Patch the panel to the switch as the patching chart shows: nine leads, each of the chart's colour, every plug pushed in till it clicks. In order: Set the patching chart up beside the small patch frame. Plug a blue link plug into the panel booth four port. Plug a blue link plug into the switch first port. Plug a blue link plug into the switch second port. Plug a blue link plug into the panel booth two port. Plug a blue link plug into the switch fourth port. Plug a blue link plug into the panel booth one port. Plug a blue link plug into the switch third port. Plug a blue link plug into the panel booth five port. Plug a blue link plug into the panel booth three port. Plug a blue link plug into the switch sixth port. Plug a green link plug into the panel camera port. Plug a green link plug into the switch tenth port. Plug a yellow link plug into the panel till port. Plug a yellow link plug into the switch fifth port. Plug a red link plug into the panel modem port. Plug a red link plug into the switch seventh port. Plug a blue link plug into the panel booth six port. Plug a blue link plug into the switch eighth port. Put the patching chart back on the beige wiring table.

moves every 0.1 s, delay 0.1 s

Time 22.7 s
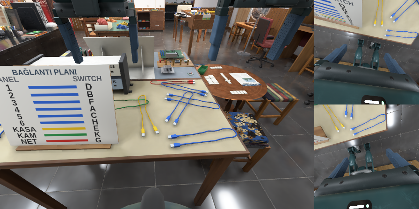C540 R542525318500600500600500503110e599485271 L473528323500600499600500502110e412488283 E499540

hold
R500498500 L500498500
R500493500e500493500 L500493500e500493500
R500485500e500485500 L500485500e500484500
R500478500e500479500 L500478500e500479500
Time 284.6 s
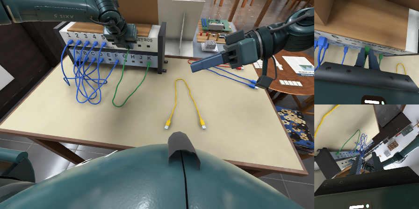C553 R524558325415553506469460414031e623517267 L471577392509580559599499486013e410516314 E508552

R537533474500479462500e486475506
R545527482500483462500e486476504
R551519488500487463500e486477503
R553510494500491464500e487477501
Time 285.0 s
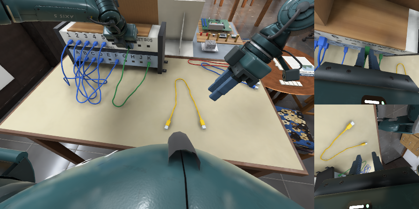C553 R538570315450586488478474406031e617507269 L471577392509580559599499486013e410516314 E508552

R552502498501494467500e488479500
R549497501502496469500e488482500
R545492503502497472500
R539488504502499475500
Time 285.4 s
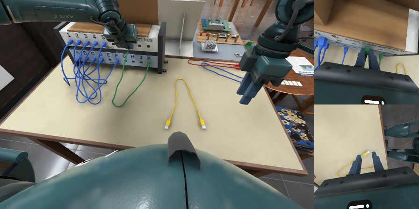C553 R562572314502599487478488403031e613499269 L471577392509580559599499486013e410516314 E508552

R533487504502500479500
R527488503502500483500
R520489502502500487500
R514492501502500491500e498497499
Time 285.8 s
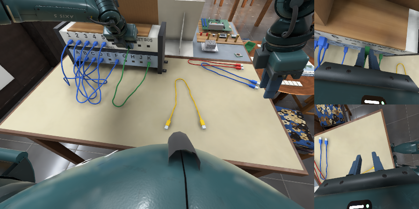C553 R575567316530595490477497403031e609493268 L471577392509580559599499486013e410516314 E508552

R507495501501500494500
hold
hold
R500500500
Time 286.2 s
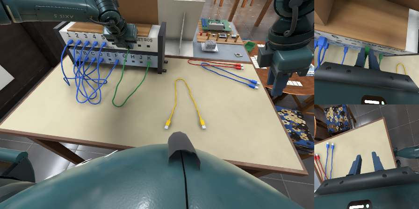C553 R578565316537593491477500403031e608492268 L471577392509580559599499486013e410516314 E508552

hold
L500500501500500500510
L500500501500500500506
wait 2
L500498498500500500504
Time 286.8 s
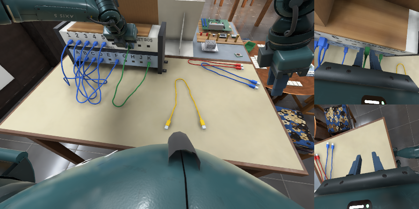C553 R578565316537593491477500403031e608492268 L471577393509580559599499486019e410516313 E508552

L499491493
L498482486e492488492
L498477479e488485488
L497477476e487486487
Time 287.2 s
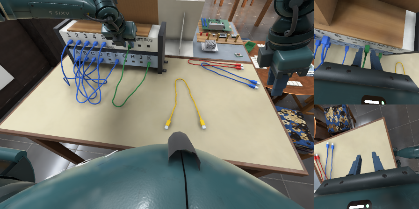C553 R578565316537593491477500403031e608492268 L471573390509580559599499486023e408514312 E508552

L497483481
L498490488
L500496494
L500499498
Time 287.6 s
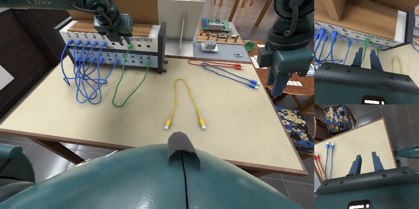C553 R578565316537593491477500403031e608492268 L470566382509580559599499486023e404510308 E508552

hold
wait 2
B501500501
B504501511
B511502528
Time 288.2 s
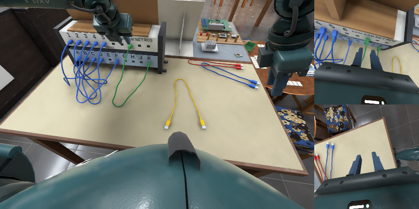C553 R578565316537593491477500403031e608492268 L470566381509580559599499486023e404510307 E508552

B517503545
B521503554
B521503554
B517502544
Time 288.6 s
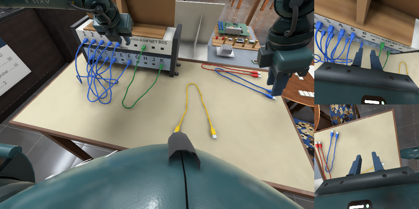C553 R578565316537593491477500403031e608492268 L470566381509580559599499486023e404510307 E508552

B510501526
hold
hold
hold
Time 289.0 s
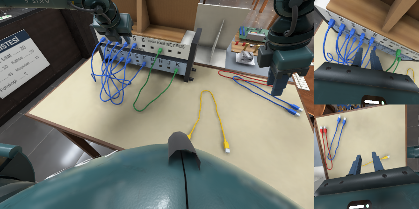C553 R578565316537593491477500403031e608492268 L470566381509580559599499486023e404510307 E508552

hold
hold
hold
R497506497500508500497e503509506
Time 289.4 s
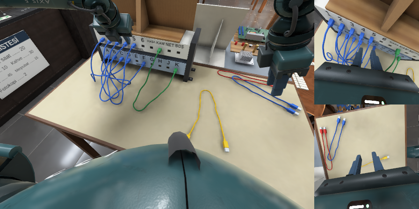C553 R578565316537593491477500403031e608492268 L470566381509580559599499486023e404510307 E508552

R493512494500516500500e501512511
R490518491500524499500e501516515
R487521489499530499500e500517515
R486523488499533500500
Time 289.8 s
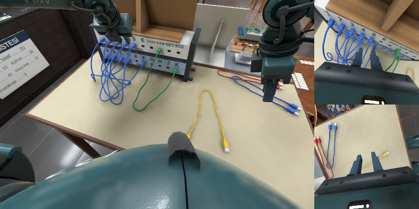C553 R575571313534592482452500412028e609496272 L470566381509580559599499486023e404510307 E508552

R486523489500533499500e501516512
R485523489500533499500e504519510
R485524489499532500500
R485524489499533500500e506519505
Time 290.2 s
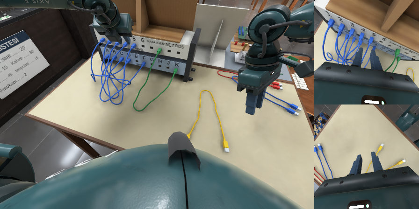C553 R569581308522592467417500445028e609503278 L470566381509580559599499486023e404509307 E508552

R485523489500533500500e509521502
R485525489500533500500
R485525489499531500500
R488528488499524500500e510522499
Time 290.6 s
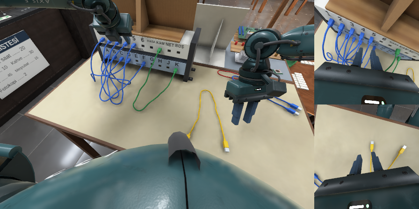C553 R562591303504592460401500489028e612511279 L470566381509580559599499486023e403510307 E508552

R492529488500516500500e510525499
R496523491500508500500e506515499
R499514495e502507500
R499506497
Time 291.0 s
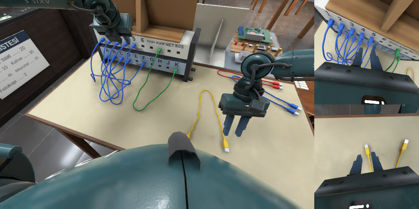C553 R559601299496591459400500510028e615519279 L470566381509580559599499486023e403510307 E508552

hold
R500500500
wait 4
R501500500
hold
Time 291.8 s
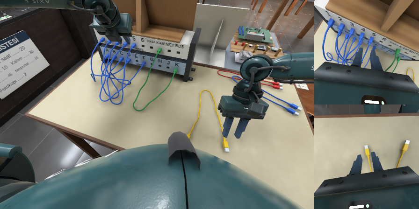C553 R559602299496591459400500509028e615520279 L470566381509580559599499486023e404510307 E508552

hold
hold
R500504500497500500500
R500509499492500501497
R500513499488501501500
